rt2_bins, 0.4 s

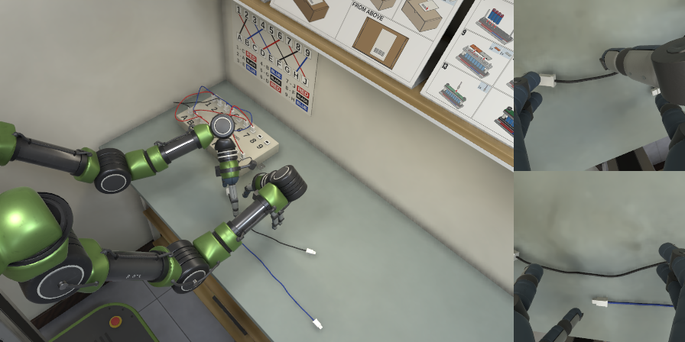R 651 -156 58, -1 14 -99, 7 -99 -14, 122, tips 0 -70 146, 12 69 147, -12 69 146. L 612 -60 55, -7 -13 -99, -47 -87 14, 122, tips 0 70 146, 12 -68 147, -12 -69 147. Base. Camera 91 -786 1218, 43 49 -76, 76 -65 0

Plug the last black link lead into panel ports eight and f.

0 128 128 128 128 128 128 7 128 128 128 128 128 128 128 128 128 124 124 124 128 128 123 9 128 128 128 128 128 128 128 128 128 128 128 128
